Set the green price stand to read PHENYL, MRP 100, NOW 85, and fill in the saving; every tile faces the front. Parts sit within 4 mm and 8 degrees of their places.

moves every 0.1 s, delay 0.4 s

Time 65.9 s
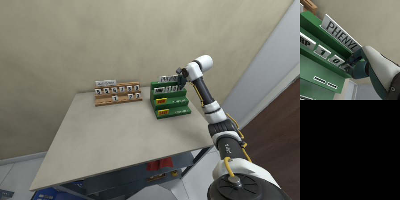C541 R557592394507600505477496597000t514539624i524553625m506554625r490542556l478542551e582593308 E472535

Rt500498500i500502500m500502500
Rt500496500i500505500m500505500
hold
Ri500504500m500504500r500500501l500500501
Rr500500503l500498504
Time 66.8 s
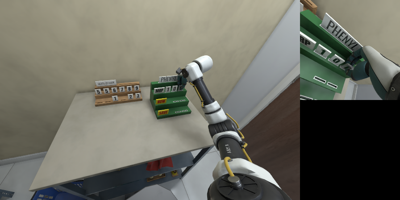C541 R557593394507600505477497597010t514534624i524559625m506559625r490542556l478542551e582593308 E472535

R489462499r500500502
R475463502500500499500l500500502
R458468506m501500500r500500502l500500502
R444475508500499498500r500500502
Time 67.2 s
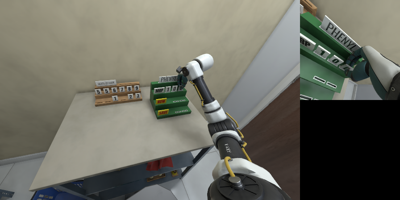C541 R557588393507600505477496597017t515531624i524562625m506563625r490541563l479540555e579591310 E472535

R436483509500499497500r500499501l500500502
R434490509500500497500
R434496509500500497500l501500501
R435501509
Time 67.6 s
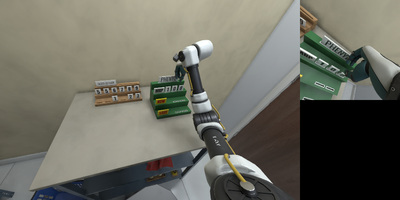C541 R545575395507600505477496597018t515531624i524563625m506563625r490541565l478540558e552588322 E472535

R435505509500499498500
R435508510500500498500
R435511510500500498500
R435515509501500498500
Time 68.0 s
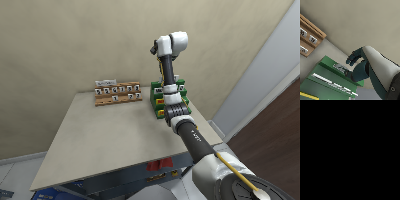C541 R520572400511599505477498597018t515531624i524563625m507563625r490540566l479540559e524583323 E472535

R437519509501499498500
R442524508501499498500
R450528507
R463530505500500499500
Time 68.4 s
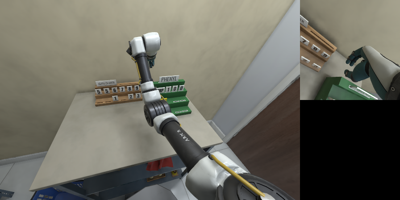C541 R494576404514599504476500597018t515531624i524563625m507563625r490540566l479540559e505577319 E472535

R478527503
R490519501
R497508499
hold
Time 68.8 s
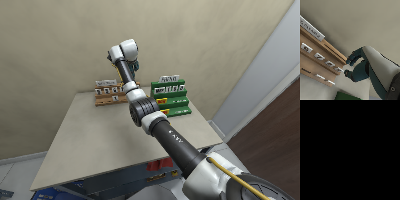C541 R472587408516599504475500597018t515531624i524563625m507563625r490540566l479540559e496571315 E472535

hold
R500508497
R501519496
R501527496
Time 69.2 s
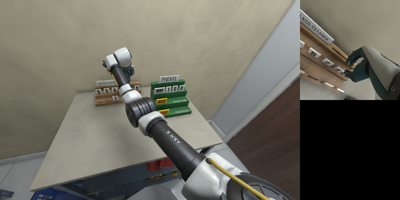C541 R467594409517599504475500597018t515531624i524563625m507563625r490540566l479540559e495572314 E472535

R500526498t500503500i500497500m500496500
R500521498
R500514498t500503500i500497500m500495500
R500506499501501500500t500503500i500496500m500495500
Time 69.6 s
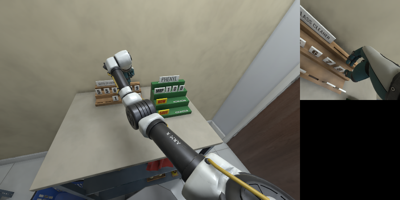C541 R468599408517599504475500597018t515531624i524563625m507563625r490540566l479540559e495577313 E472535

Rm500495500
Rt500503500i500496500m500495500
Rt500503500i500496500m500495500
Ri500496500
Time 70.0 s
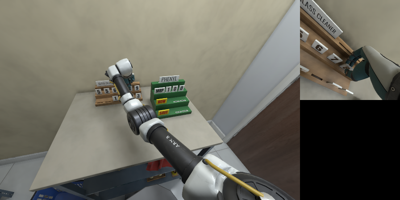C541 R468607408517599504475500597011t515534624i524560625m507558625r490540566l479540559e496581312 E472535

Rt500499500i500496500m499500500
Rt500502500i499500500m499498499
R500495499t501509498i499498499m499495498r500501498l500500499
R500489499t501515495i498496498m500493497r500500497l500500497
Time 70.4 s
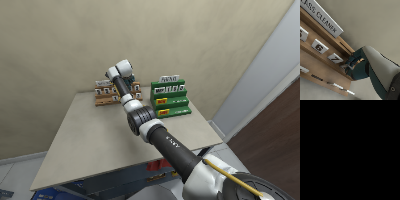C541 R468608408517598505476500597003t515536624i524555625m507553626r490540566l479540559e496581312 E472535

R500480499t501515494i499494497m500492496
R500471498t501515494i499493497m499491495r500500497l501500498
R503467496t501514495r500500497l501501498
R509467494l501501498
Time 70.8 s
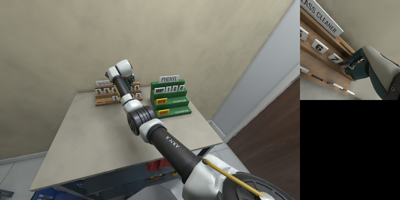C541 R468607409517598504476500597001t515537624i523553625m506552626r490540565l479540559e496580312 E472535

R519473491500499500500r500500497l500500498
R531480487l500500498
R537490484r499501497l500500498
R536498485
